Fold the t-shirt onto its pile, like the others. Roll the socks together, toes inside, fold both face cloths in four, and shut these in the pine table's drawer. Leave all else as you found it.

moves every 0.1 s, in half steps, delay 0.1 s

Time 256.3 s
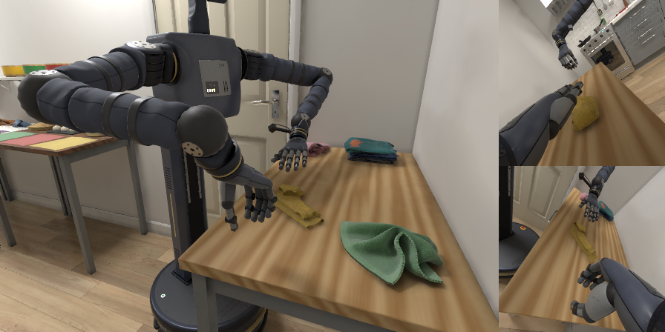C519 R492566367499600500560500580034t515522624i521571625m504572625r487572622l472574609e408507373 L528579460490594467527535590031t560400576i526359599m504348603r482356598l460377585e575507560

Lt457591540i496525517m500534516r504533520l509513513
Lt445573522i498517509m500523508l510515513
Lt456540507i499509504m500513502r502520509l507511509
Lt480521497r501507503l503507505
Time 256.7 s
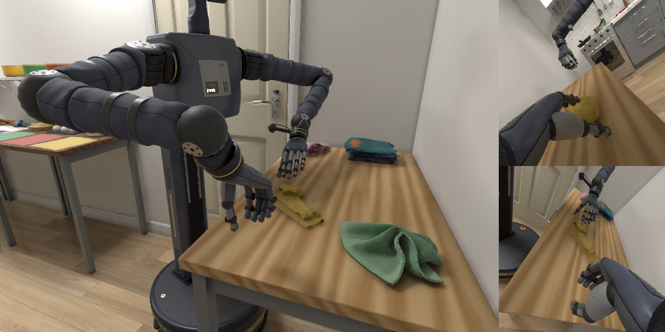C519 R492566367499600500560500580034t515522624i521571625m504572625r487572622l472574609e408507373 L528579460490594467527535590089t540492626i521389622m504386625r486386619l469389597e575507560

hold
Lt493505498
L498496499501500498500t495498501i500502501m500501501r500504500l501502501
L499494494504502498500t496487503i500506502m500504501
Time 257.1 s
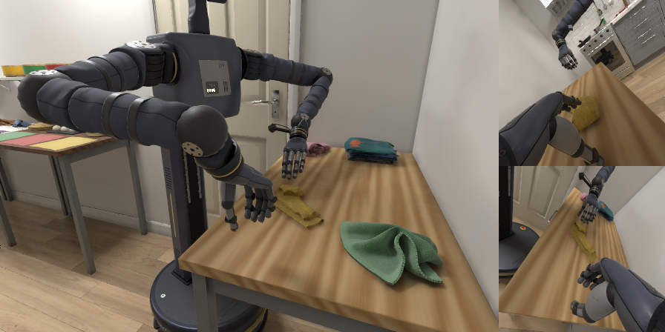C519 R492566367499600500560500580034t515522624i521571625m504572625r487572622l472574609e408507373 L528579460490594467527535590096t519512623i521394624m504393625r487393622l471396602e575507560

L499492492t499494501i500505501m500505500r500505500l501504502
L499492492506500499500i500505501r500504500
L499490492506500499500t500500499i500504500m500504500r500505500l500503501
L499490492504500498500i500504500m500505500r500505500
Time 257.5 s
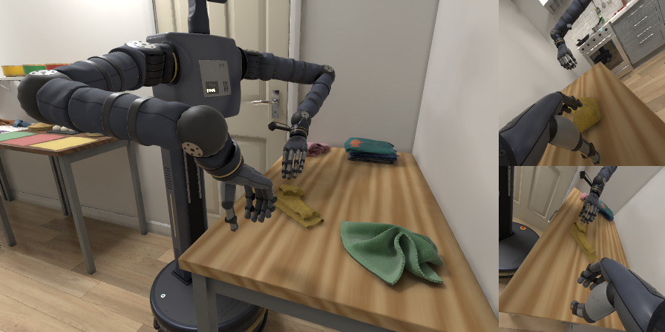C519 R492566367499600500560500580034t515522624i521571625m504572625r487572622l472574609e408507373 L527578459491595470528532591091t515505625i521400626m504398625r487398622l473402606e576503556

L498492493504500498500t500493500i500504500r500505500l499503501
L499492492504500498500i500504500m499504500r500505500
L500492493506500499500t500493499i500504500m499510500r500505500l499502501
L498492493506500499500t500497500i500503500m500505500r500505500
